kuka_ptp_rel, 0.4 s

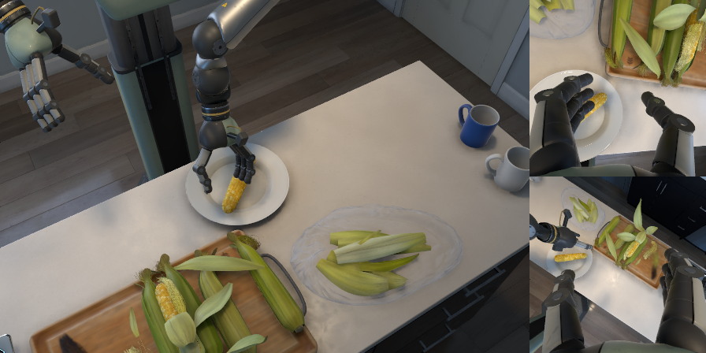R joints 3 112 28 133 -56 13 -156, 503 -283 461, 63 28 -73, 57 -80 20, 126, tips 0 -75 145, 23 74 147, 0 74 147, -23 74 147. L joints 101 8 -111 96 -58 -18 -87, 594 -68 173, 46 -18 -87, 5 -97 22, 71, tips 0 45 145, 23 -44 147, 0 -44 147, -23 -43 147. Torso joints 888. Camera 1214 -322 1063, -52 30 -80, 51 86 -1

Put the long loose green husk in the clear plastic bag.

L: PTP_REL {A1 -2.18, A2 -5.39, A3 3.58, A4 -13.23, A5 -2.48, A6 3.78, A7 8.71}
L: GRIP(71.2)
